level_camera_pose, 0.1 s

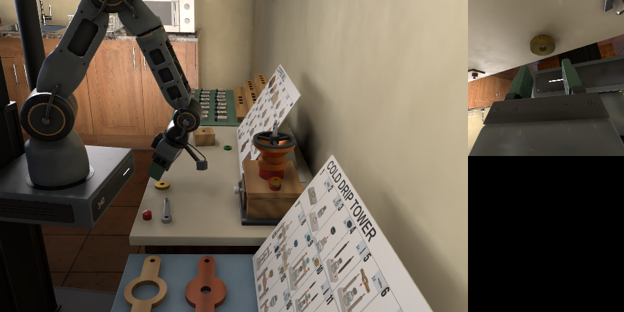R -193 492 994, -45 89 11, -22 0 -97, 53. Base. Camera 547, 1 41 91, 100 -3 0
R452623498455589511478500403053 B500500500

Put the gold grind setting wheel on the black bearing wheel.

R452624498455589511477500403053
